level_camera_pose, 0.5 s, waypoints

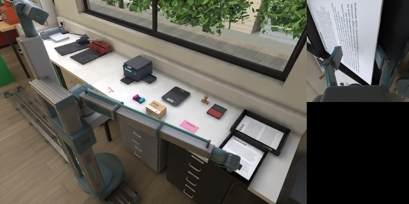R 474 1054 640, 39 81 42, -55 58 -60, 69. Base. Camera 1101, 0 66 75, 100 1 0
R618763410539581542445558440069 B500500500

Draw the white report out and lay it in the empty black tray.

R617768408514598515434521428069
